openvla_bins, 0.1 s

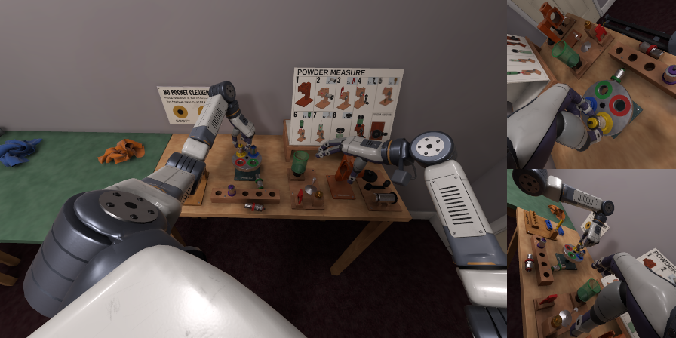R 242 -6 594, -26 48 84, -71 -68 18, 96, tips 15 -12 123, 21 106 124, 4 106 125, -13 107 122, -28 104 102. L -51 -93 826, -20 63 75, -94 -33 3, 11, tips 15 -28 124, 15 -64 126, 6 -45 62, -10 -43 56, -22 -42 51. Base. Head 42 47. Camera 1484, 0 -68 -73

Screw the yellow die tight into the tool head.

128 128 128 128 128 128 255 128 128 128 128 128 128 128 128 128 128 128 128 128 128 128 128 128 128 128 155 156 0 128 128 128 128 128 128 128 128 128 128 128 128 128 128 128 128 128 128 128 128
